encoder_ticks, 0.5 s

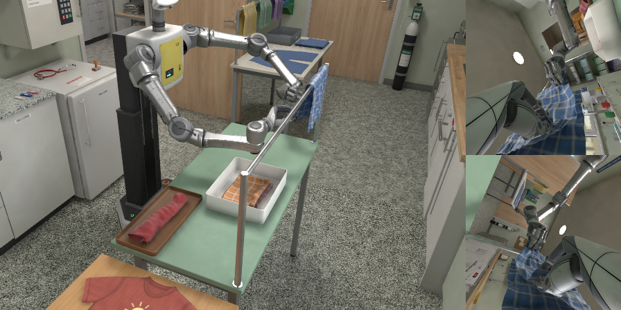R joints 43 25 -21 56 -43 57 12, 806 -100 1078, 82 57 -4, -53 79 32, 0, tips 17 43 135, 24 54 136, 6 52 136, -12 52 131. L joints 74 47 -97 64 -114 -54 143, 804 91 1080, 91 -40 3, 37 80 -48, 0, tips 17 -43 135, 26 -53 135, 9 -53 136, -11 -51 132. Torso joints 764. Base. Camera 1165 -1733 1847, -31 80 -51, 92 39 4
2540,2334,1807,2682,1559,2695,2181,0,17,43,135,24,54,136,6,52,136,-12,52,131,2894,2586,946,2774,748,1432,3679,0,17,-43,135,26,-53,135,9,-53,136,-11,-51,132,764,0,0,2048

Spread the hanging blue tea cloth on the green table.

2494,2344,1833,2782,1575,2657,2347,0,21,72,121,21,37,128,5,43,131,-12,52,131,2849,2652,1014,2942,918,1514,3618,0,21,-74,121,20,-36,128,6,-43,131,-11,-52,132,764,0,0,2048
